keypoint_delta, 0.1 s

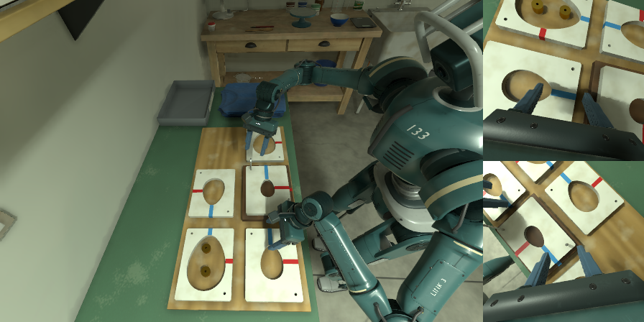R 26 601 563, -20 92 -33, -86 -1 51, 52. L 67 689 281, -49 87 1, 1 -1 100, 76. Base. Camera 749, -3 76 65, 100 4 0

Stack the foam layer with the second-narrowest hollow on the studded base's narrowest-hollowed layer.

R513498549475499495493499519 L500503500500501501500501501 B500500500
